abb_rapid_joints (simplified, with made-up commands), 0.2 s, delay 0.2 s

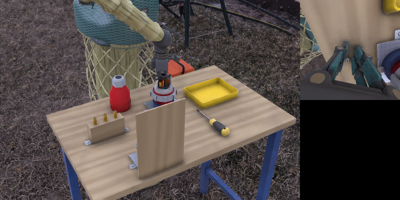R joints 118 28 39 133 -96 -47 41, 496 -94 28, 0 0 -100, 83 -56 -1, 20. Torso joints 728. Base. Camera 1723 -943 913, -71 45 -54, 55 84 -2
MoveAbsJ [117.5,28.2,39.4,133.2,-95.8,-47.1,40.6], v10, fine, tool0;
g_MoveTo 19.8;
Set_torso [728.3];
Set_base [0.0,0.0,0.0];

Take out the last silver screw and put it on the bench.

MoveAbsJ [120.3,29.0,40.4,134.2,-92.2,-48.0,38.5], v150, fine, tool0;
Set_base [-0.1,0.0,0.0];
